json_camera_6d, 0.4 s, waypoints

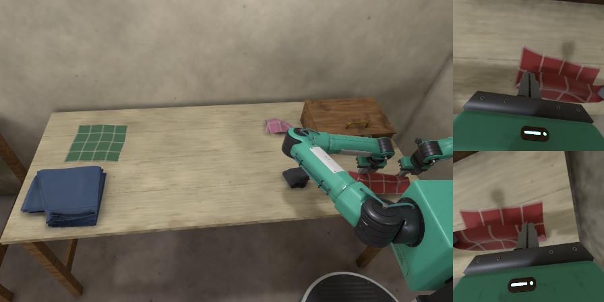R 806 102 1416, -3 48 88, 100 4 1, 2. L 621 91 1419, -2 48 88, 100 3 1, 2. Base. Camera 1169, 3 -67 -74
{"right": {"position": [0.806, 0.102, 1.416], "rotation": [0.036, -0.877, 0.480, 0.999, 0.044, 0.005], "gripper": 0.002}, "left": {"position": [0.621, 0.091, 1.419], "rotation": [0.023, -0.876, 0.482, 0.999, 0.032, 0.010], "gripper": 0.002}, "base": [0.000, 0.000, 0.000]}

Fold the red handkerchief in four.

{"right": {"position": [0.808, 0.108, 1.445], "rotation": [0.040, -0.877, 0.478, 0.999, 0.047, 0.004], "gripper": 0.000}, "left": {"position": [0.623, 0.093, 1.451], "rotation": [0.028, -0.875, 0.484, 0.999, 0.037, 0.008], "gripper": 0.000}, "base": [0.000, 0.000, 0.000]}
